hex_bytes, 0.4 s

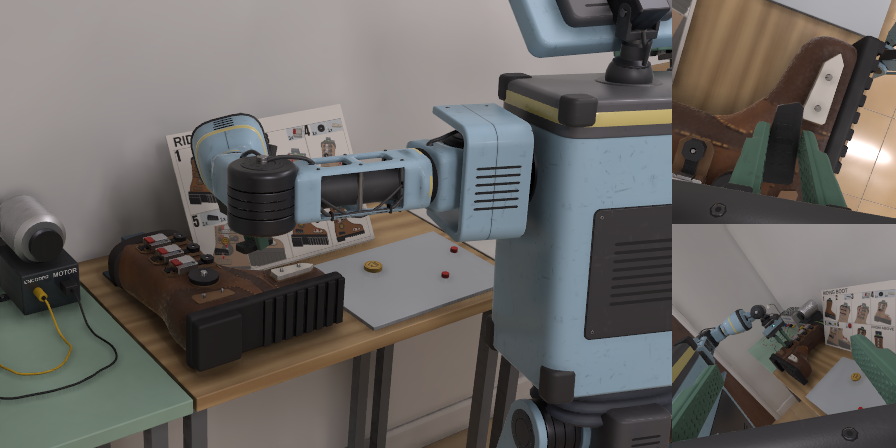R 578 493 1896, -99 7 -15, -11 35 93, 110. L -102 797 1641, 22 96 18, 66 -1 -75, 25. Base. Camera 978, 2 42 91, 100 -5 0

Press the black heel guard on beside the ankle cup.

80080080080080080000037B8D179876F8299DBD9B800800800
